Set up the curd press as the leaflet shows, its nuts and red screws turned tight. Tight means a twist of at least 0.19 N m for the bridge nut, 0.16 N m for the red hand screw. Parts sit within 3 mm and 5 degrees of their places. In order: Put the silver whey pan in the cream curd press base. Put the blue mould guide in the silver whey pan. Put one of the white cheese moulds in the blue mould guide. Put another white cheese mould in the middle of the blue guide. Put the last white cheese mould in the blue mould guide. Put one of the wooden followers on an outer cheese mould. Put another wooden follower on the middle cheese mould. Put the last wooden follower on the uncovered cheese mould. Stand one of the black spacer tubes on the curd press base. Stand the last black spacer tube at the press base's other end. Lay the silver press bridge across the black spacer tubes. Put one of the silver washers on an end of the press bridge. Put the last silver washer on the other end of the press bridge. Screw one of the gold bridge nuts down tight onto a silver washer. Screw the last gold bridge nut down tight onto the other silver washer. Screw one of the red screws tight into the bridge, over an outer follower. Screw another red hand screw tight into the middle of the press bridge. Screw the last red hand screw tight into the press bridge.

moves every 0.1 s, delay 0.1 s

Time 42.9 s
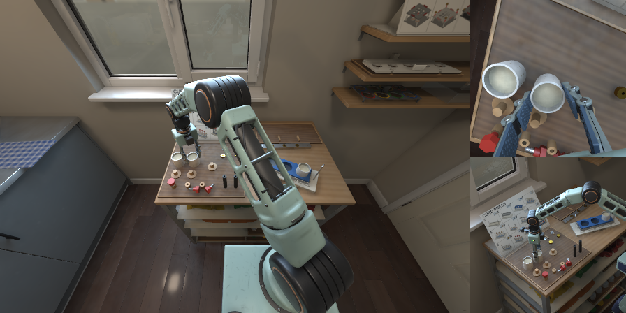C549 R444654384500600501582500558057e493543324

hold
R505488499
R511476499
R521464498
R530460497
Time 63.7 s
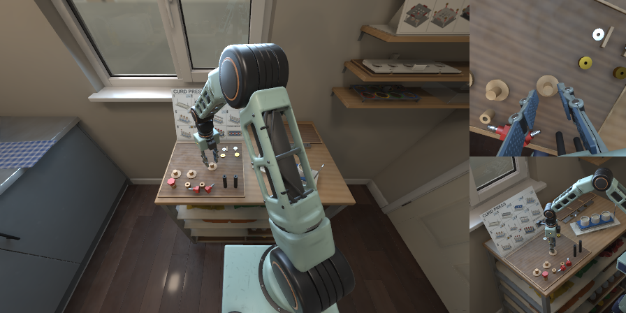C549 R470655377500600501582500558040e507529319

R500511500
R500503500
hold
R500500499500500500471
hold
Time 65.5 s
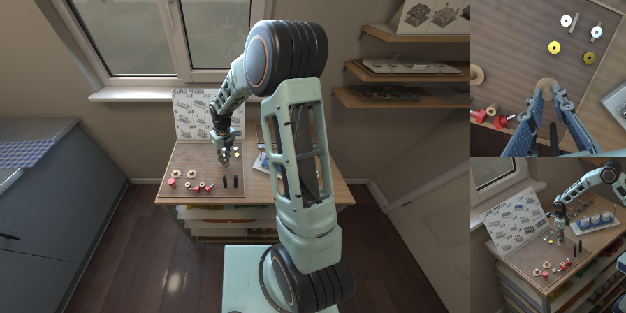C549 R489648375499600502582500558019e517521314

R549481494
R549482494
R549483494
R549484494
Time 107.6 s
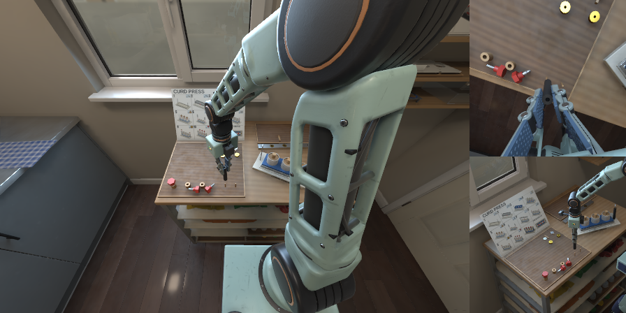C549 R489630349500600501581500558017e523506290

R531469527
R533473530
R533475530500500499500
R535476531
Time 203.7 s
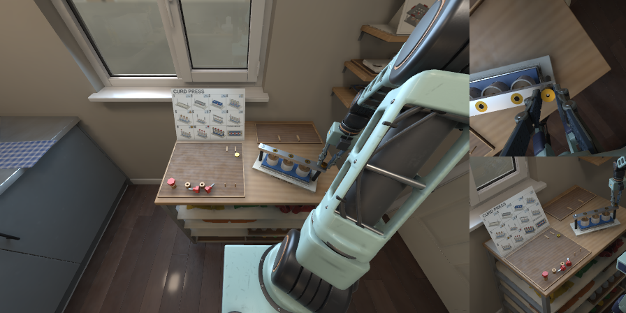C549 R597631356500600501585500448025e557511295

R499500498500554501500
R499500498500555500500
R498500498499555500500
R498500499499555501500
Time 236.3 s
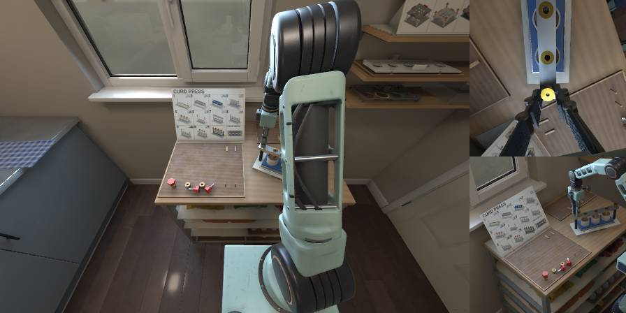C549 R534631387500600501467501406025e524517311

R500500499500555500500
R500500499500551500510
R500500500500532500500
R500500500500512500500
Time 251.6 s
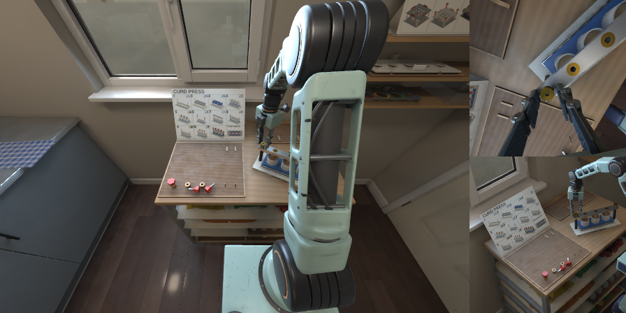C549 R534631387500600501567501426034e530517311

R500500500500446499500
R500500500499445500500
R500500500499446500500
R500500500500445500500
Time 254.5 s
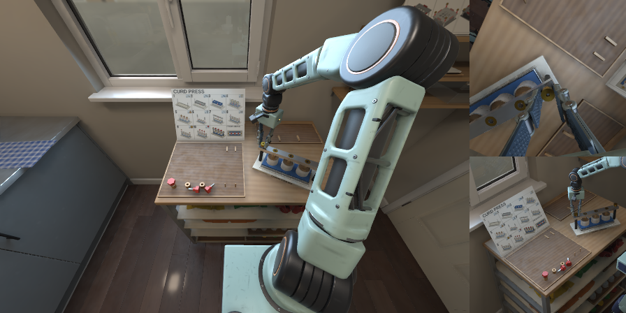C549 R534631387500600501432499574025e553519311

R500500500500552500500
R501500500500552500500e490497499
R501500499500552500500
R501500499501552500500
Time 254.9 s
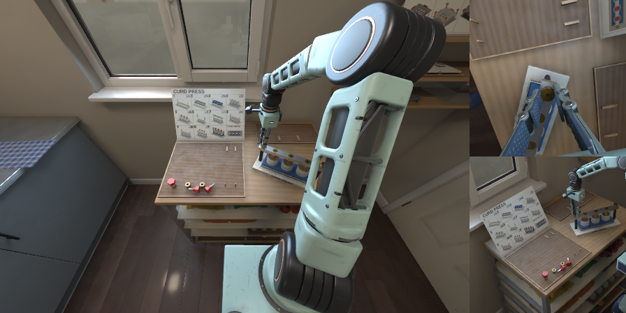C549 R534631387500600501503499600025e548518311

R501500499501552500500
R501500499500552500500
R501500499500552500500
R501501498500553500500
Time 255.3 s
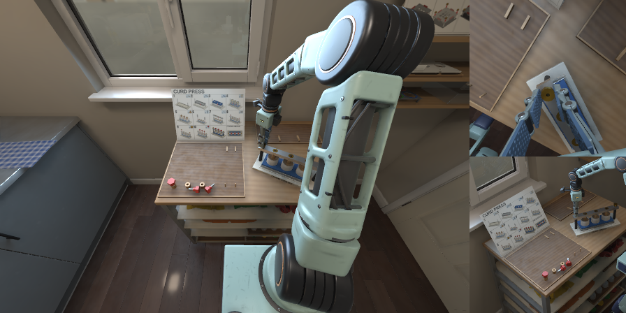C549 R534631387500600502572499569025e542517311

R500501498500552501500
R500501498500552501500
R500501498500552501500
R500501498499552501500
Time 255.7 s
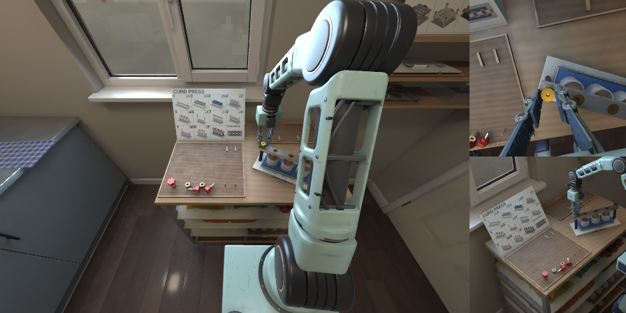C549 R534631387500600502600500497025e536516310

R500501498499551501500
R500501498500552500500
R500501498500553500500
R499501498500552501500
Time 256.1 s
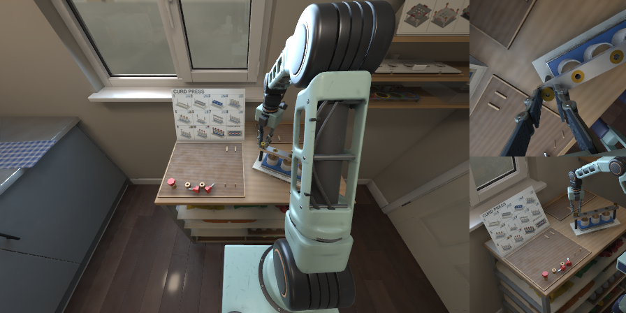C549 R535631387500600502569501428025e531517311

R499501499500551501500
R499501499500551500500
R499501499500540500500
R499501499500528500500
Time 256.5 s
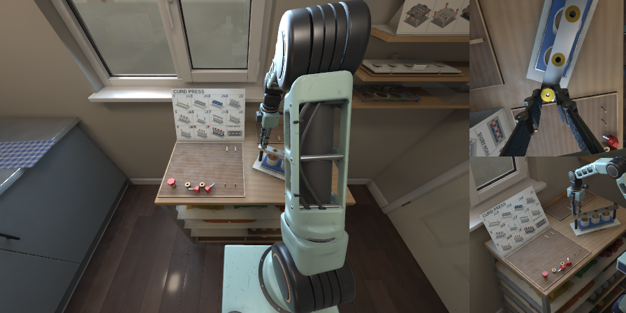C549 R535631387500600501499501400025e525517311

R499501499500524500500
R499500499500523500500
R499500499500523500500
R499500499501523500500
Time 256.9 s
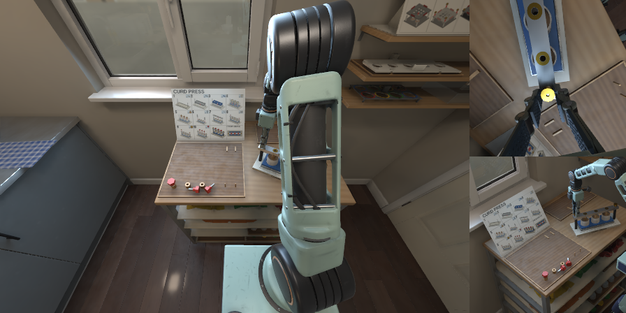C549 R534631387501600501460501408025e522518311

R500500500501523500500
R500500500500522501500
R500500500500517500500
R500500500500511500500
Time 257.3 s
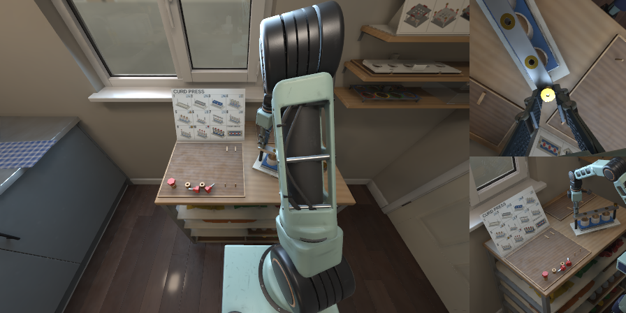C549 R535631387500600501432501427025e520518311

R500500500500495500500
hold
hold
hold
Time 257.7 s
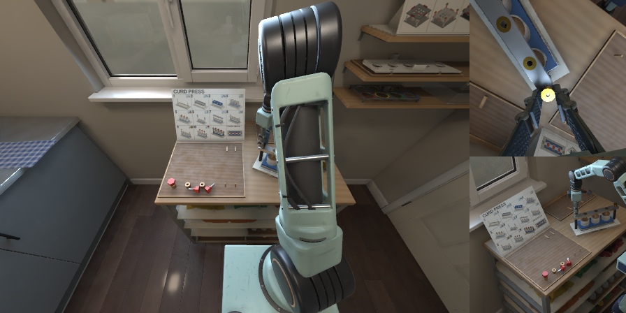C549 R534631387500600501431501428025e520518311

hold
R500500500500504500500
R500500500500508500500
R500500500500510500500
R500500500500511500500
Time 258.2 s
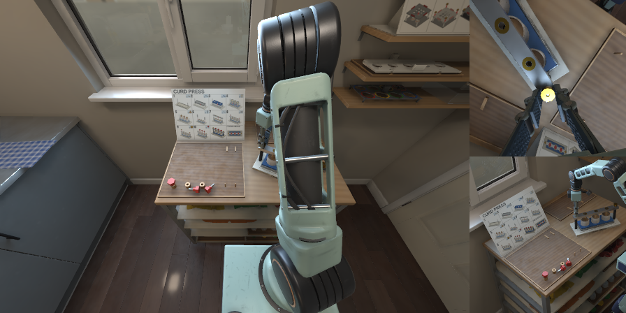C549 R535631387500600501428501431025e519518311

R500500500500509500500
R500500500500506500500
R500500500500505500500
R500500500500505500500
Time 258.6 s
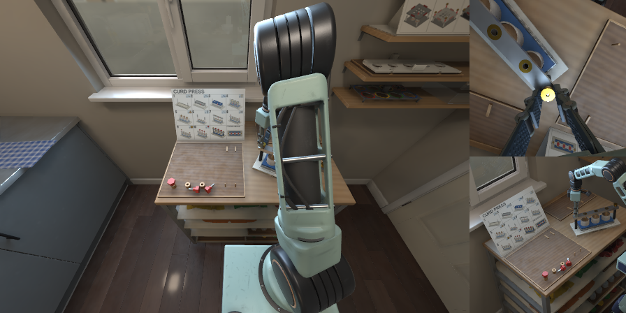C549 R534631387500600501420501440025e518519311

R500500500500504500500
R500500500500504500500
R500500500501504500500
R500500500501504500500
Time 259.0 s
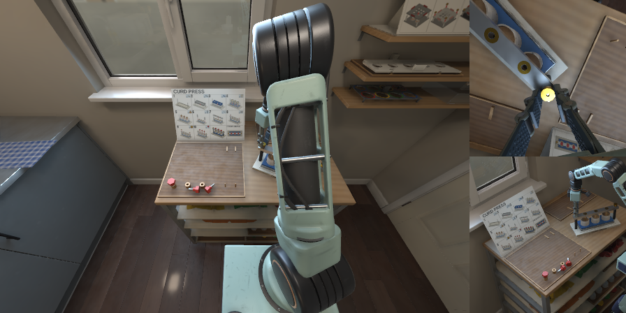C549 R534631387500600501417501444025e518519312

R500500500500504500500
R500500500500504500500
R500500500500504500500
R500500500500505500500
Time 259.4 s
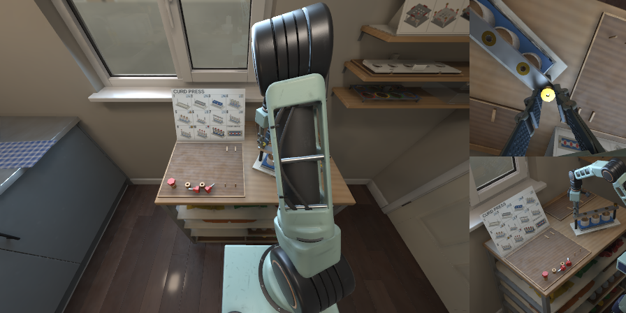C549 R534631387500600501414501448025e518519311

R500500500500507500500
R500500500500510500500
R501500500500511500500
R500500500500511500500
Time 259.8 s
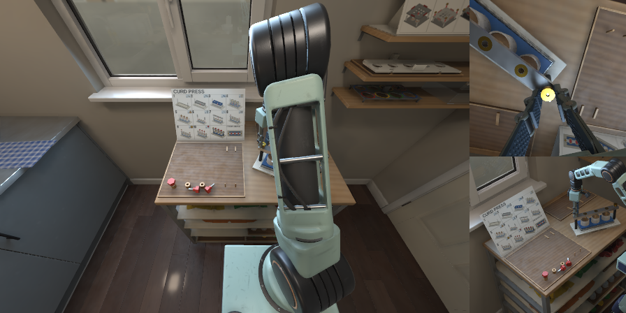C549 R534631387500600501410501457025e517519311

R500500500500511500500
R501500500500511500500
R500500500500510500500
R500500501500510500500
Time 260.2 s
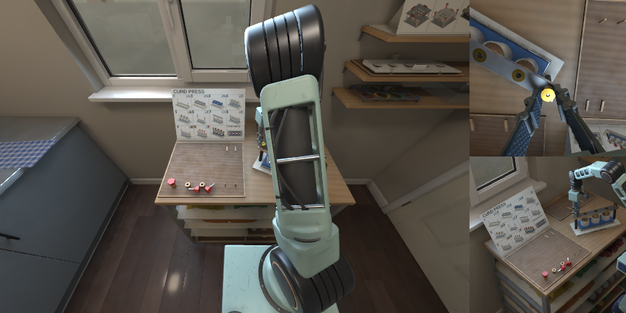C549 R534631387500600501404500472025e516519312

R501500501500510500500
R501500500500511500500
R501500500500512499500
R501500500500511499500
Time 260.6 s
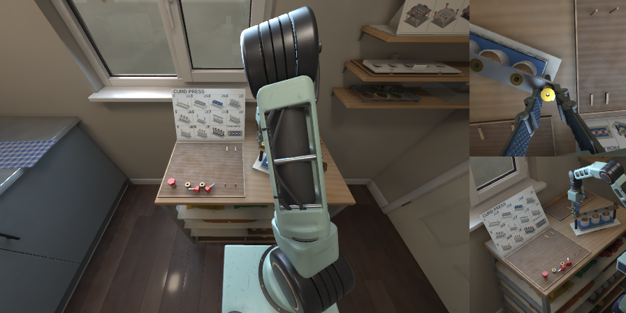C549 R534631387500600501401500486025e515520312

hold
R501500500500503500500
hold
hold
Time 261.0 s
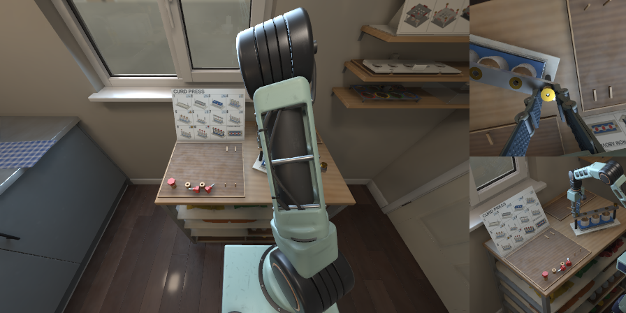C549 R534631387500600501400500496025e514520312

R501500500501500500513
hold
hold
hold
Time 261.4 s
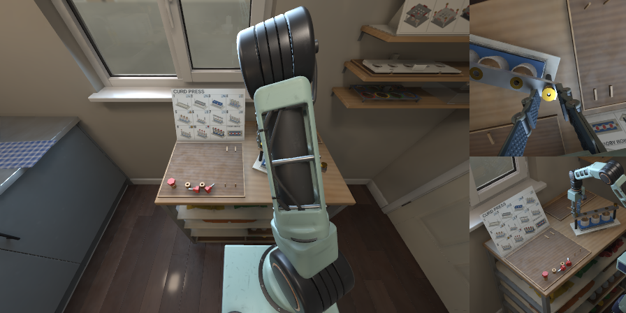C549 R535631387500600502400500496038e514520312

hold
hold
R496489499500498500500
R490480497500495500514
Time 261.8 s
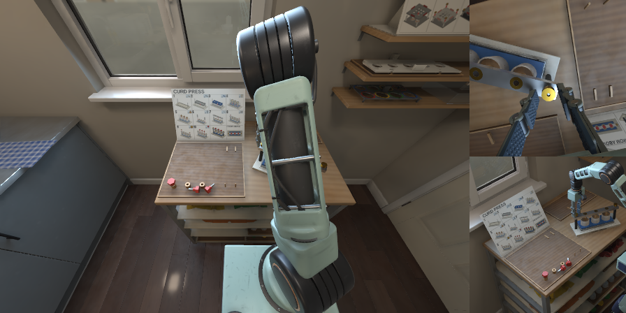C549 R534631387500600501400500496038e514520312

R475483491500491500500
R461493485499485500500
R453499483499475499500
R452501483500467499500
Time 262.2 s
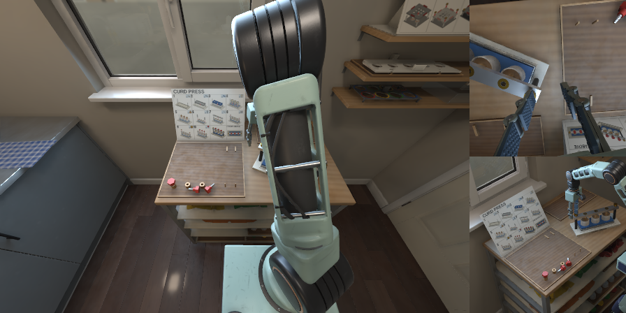C549 R522625383500600501402500478052e512516305

R451503482500466500500
R450503482499470500500
R450503482499473500500
R449503482500474500500
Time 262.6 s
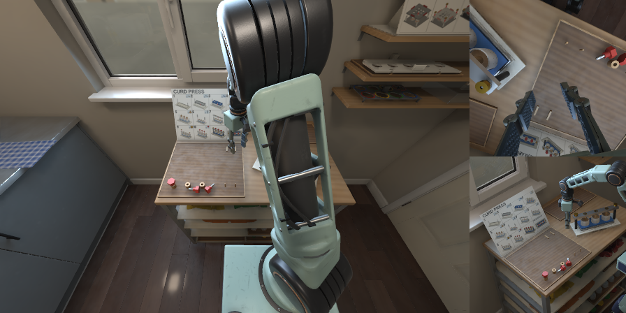C549 R500626375501600501424501435052e508513299

R449503482500474500500
R448504481499473500500
R450505482499471500500
R450506482499469501500
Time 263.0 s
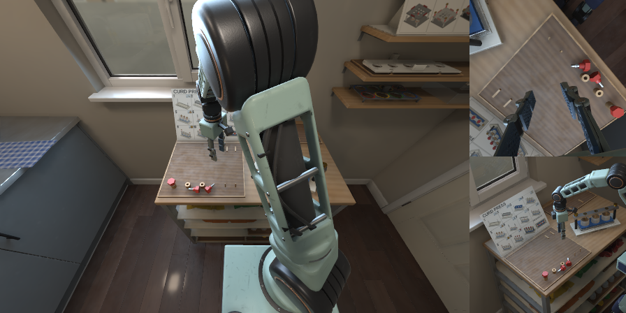C549 R478628367501600501456502410052e504513295

R450507482500468501500
R451508482500469500500
R450511482500473500500
R451513483500478500500
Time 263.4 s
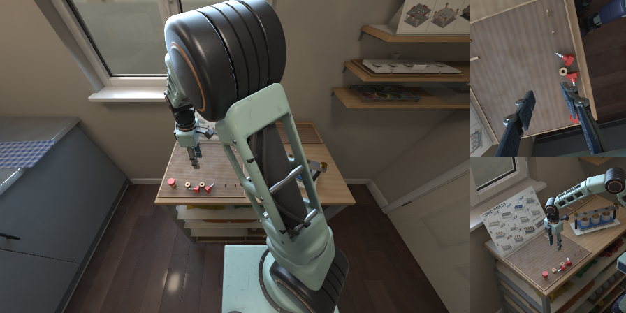C549 R456631359501600501502501400052e497516295

R451515483500480501500
R451516483499479501500
R454517483499478500500
R460517485500480500500
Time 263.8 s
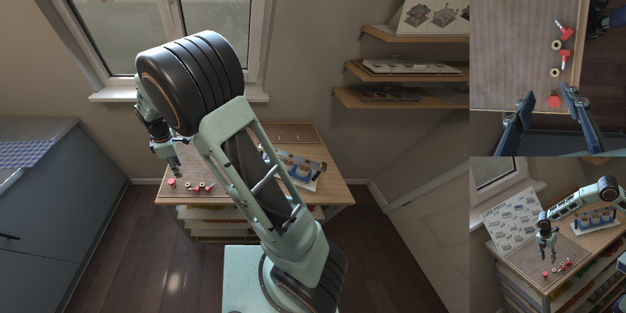C549 R435638351501600500534500406052e488522296

R474517491501487501500
R489515496500494501500
R498509499500498501500
hold
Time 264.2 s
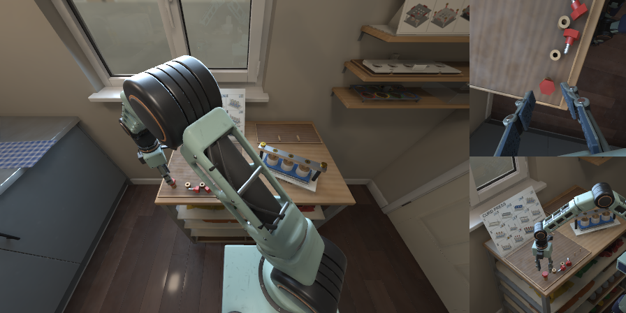C549 R425645348501600501550500413052e481528298

hold
hold
R501510500
R501519500500499500500
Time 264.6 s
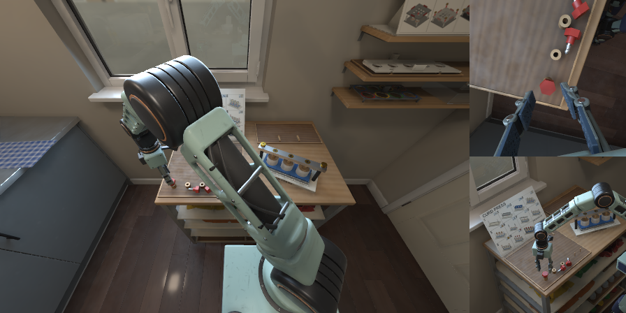C549 R425645348500600501549501413052e481528298

R501521500
R500517500
R500510500
hold
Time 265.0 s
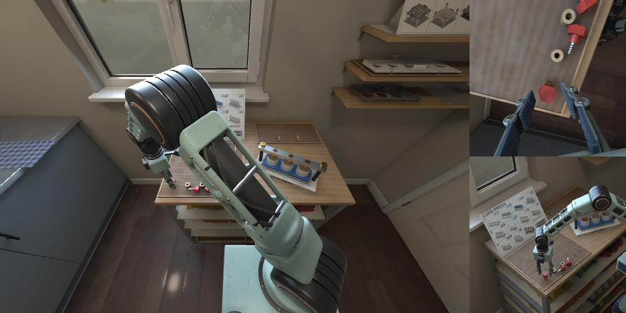C549 R425653348500600501550501414052e478532300

hold
R500499500500500500470
hold
hold
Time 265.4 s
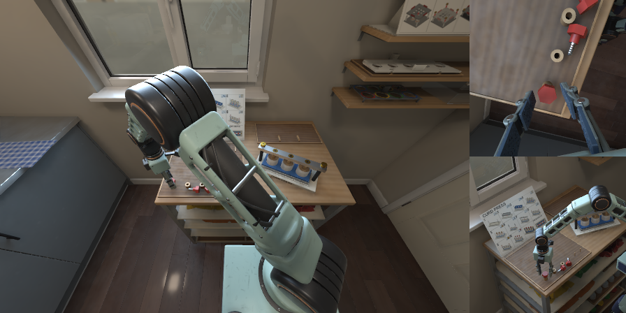C549 R425653348500600501550501414048e478532300

hold
hold
hold
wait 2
R500487500
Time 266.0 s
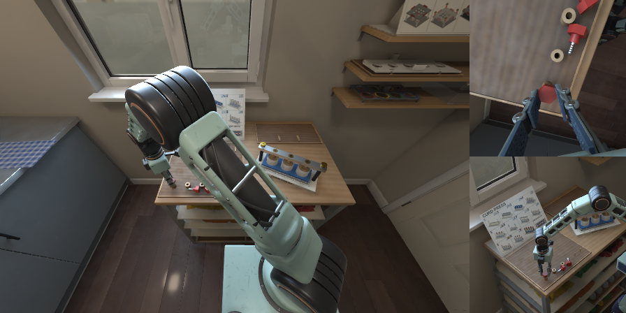C549 R425653348500600501550501414030e478532300

R502473500500499500500
R513465501500493500500
R526465502499486500500
R538470504499480500500
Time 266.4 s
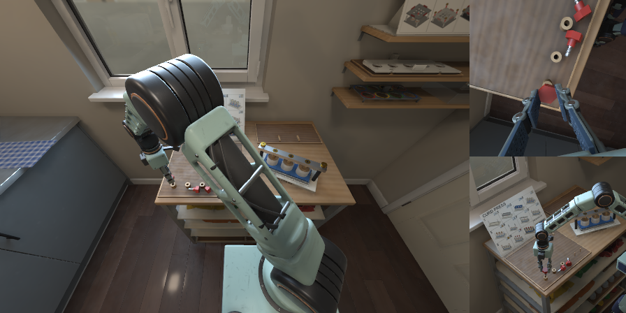C549 R428644348500600502554501416030e483527298

R547475505499475500500
R550479505499474499500
R550480505499475499500
R551481505500476499500
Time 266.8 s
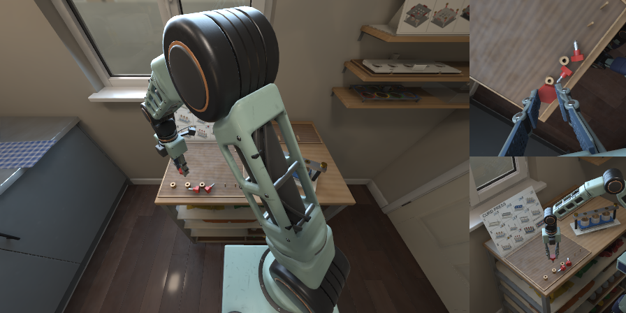C549 R446632350499600501579501439030e498516295

R551483504500477499500
R552483505499474499500
R552484505499471499500
R552486505500469499500
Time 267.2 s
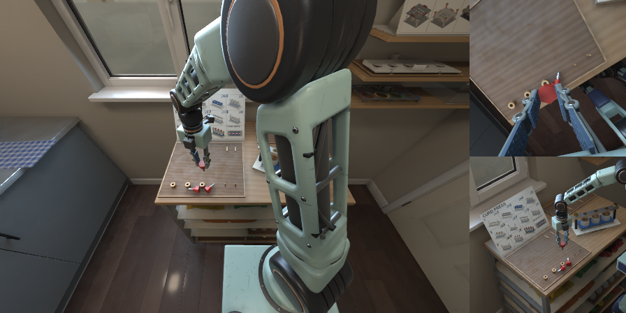C549 R469625352499600501596501472030e513508291

R553487505500468499500
R553488505500469499500
R553489506500471499500
R553489505500472499500
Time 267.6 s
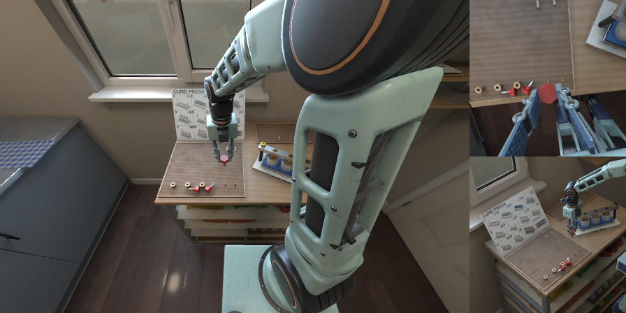C549 R492619354499600501598501518030e524504284

R554489505499471499500
R553490505499471499500
R553491506500470499500
R553493505500468499500
